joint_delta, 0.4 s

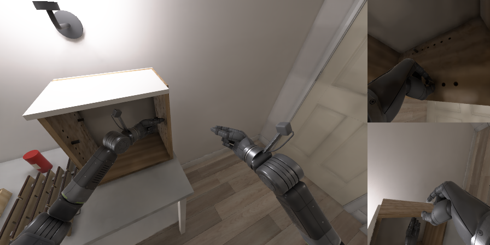R joints 15 32 -17 141 18 -66 135, 444 -115 324, 57 82 0, 75 -51 -42, 15, tips 15 25 124, 15 69 125, 6 43 74, -10 41 66, -21 39 59. L joints 30 30 -26 101 41 -38 110, 592 113 250, 42 -91 0, -82 -38 42, 1, tips 17 -36 124, 16 -57 126, 7 -45 63, -10 -43 56, -22 -42 51. Torso joints 374. Base. Head 0 38. Camera 76 5 641, 79 0 -62, 0 -100 0

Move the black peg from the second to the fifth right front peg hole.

R497504505498505505500501t500501500i500500500m500500500r500500499l500500499 L511474491490478492505499t503466483i507536479m500500500r499500500l501501501 B500500500
